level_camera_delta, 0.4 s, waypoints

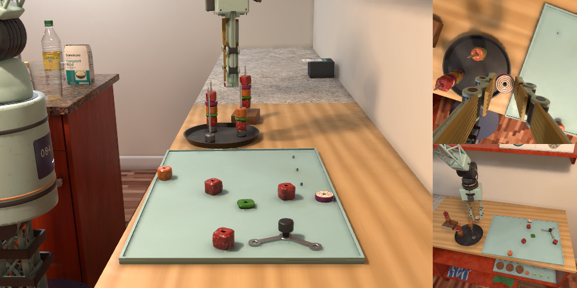R 31 234 1337, -1 100 -2, 12 -2 -99, 36. Base. Camera 1308, -1 30 95, 100 3 0

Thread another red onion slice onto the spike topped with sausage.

R529497578502500500497 B500500500
